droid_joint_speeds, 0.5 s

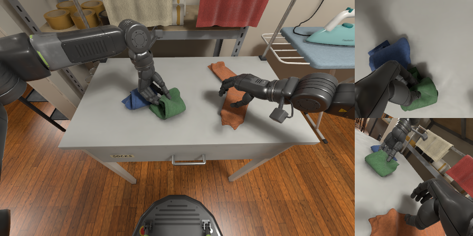R joints 127 69 -129 122 -104 15 -163, 497 -184 879, 28 27 -92, 65 65 39, 40, tips 15 19 125, 21 74 125, 4 75 125, -13 75 122, -27 77 109. L joints 108 27 -99 84 107 -81 117, 520 43 864, -35 -64 -68, -32 -60 73, 4, tips 14 -31 125, 21 -51 126, 2 -50 126, -12 -48 122, -27 -49 109. Torso joints 181. Base. Head 0 46. Camera 155 -1 1251, 57 0 -82, 0 -100 0

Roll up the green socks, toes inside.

[0.00, 0.00, 0.00, 0.00, 0.00, 0.00, 0.00, 0.58, 0.000, 0.000, 0.000, 0.000, 0.000, 0.000, 0.000, 0.000, 0.000, 0.000, 0.000, 0.000, 0.000, 0.000, 0.000, -0.04, 0.02, 0.01, -0.05, 0.02, 0.01, -0.09, 1.00, 0.000, 0.000, 0.000, 0.000, 0.000, 0.000, 0.000, 0.000, 0.000, 0.000, 0.000, 0.000, 0.000, 0.000, 0.000, 0.000, 0.000, 0.000, 0.000, 0.00, 0.00]
